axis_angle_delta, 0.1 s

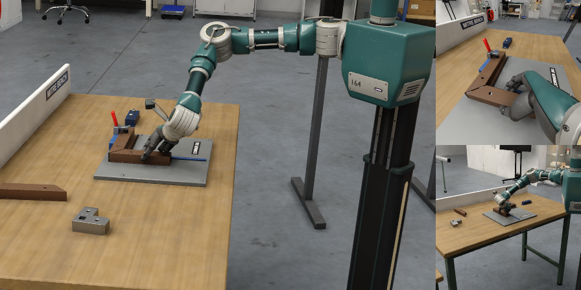R 540 -436 41, 39 -41 -83, -72 -70 0, 32, tips 15 22 124, 24 69 125, 7 70 125, -10 43 56, -22 42 51. Base. Camera 1593 1022 793, -63 -68 -37, -75 66 5

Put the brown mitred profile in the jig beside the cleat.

position: 0.3 -0.4 0.1; rotation: -0.43 -0.90 0.06 0.2; gripper: 1.7; thumb: 0.4 3.0 -1.0; index: -0.2 -1.6 -0.4; middle: -0.1 -1.5 -0.5; ring: 0.0 0.0 0.0; little: 0.1 -0.1 0.1
base: 0.0 0.0 0.0
